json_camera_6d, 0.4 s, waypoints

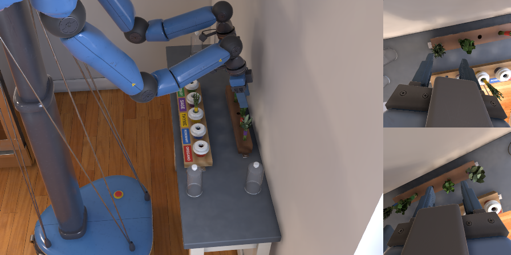R 188 -103 1687, 27 72 65, -16 69 -70, 54. L 151 -244 1817, 19 74 65, -27 67 -69, 54. Base. Camera 2147, 0 -71 -71
{"right": {"position": [0.188, -0.103, 1.687], "rotation": [0.950, -0.084, -0.300, -0.161, 0.694, -0.702], "gripper": 0.054}, "left": {"position": [0.151, -0.244, 1.817], "rotation": [0.943, 0.043, -0.330, -0.272, 0.674, -0.687], "gripper": 0.054}, "base": [0.000, 0.000, 0.000]}

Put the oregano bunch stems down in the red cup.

{"right": {"position": [0.187, -0.103, 1.686], "rotation": [0.951, -0.079, -0.298, -0.161, 0.697, -0.699], "gripper": 0.054}, "left": {"position": [0.168, -0.251, 1.834], "rotation": [0.942, 0.042, -0.333, -0.272, 0.676, -0.685], "gripper": 0.054}, "base": [0.000, 0.000, 0.000]}
